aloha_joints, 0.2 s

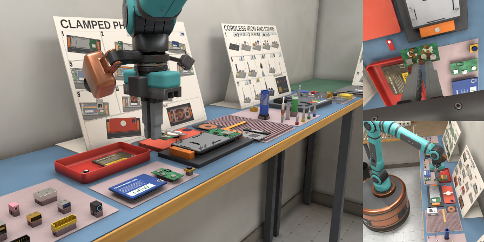R joints 43 7 102 0 71 -121, 540 -442 66, 0 -1 -100, -98 20 0, 8. Camera 179 99 248, 47 -85 -24, -88 -48 -1
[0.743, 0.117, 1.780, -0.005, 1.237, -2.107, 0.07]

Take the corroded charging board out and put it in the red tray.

[0.654, 0.124, 1.772, 0.006, 1.241, -2.021, 0.00]
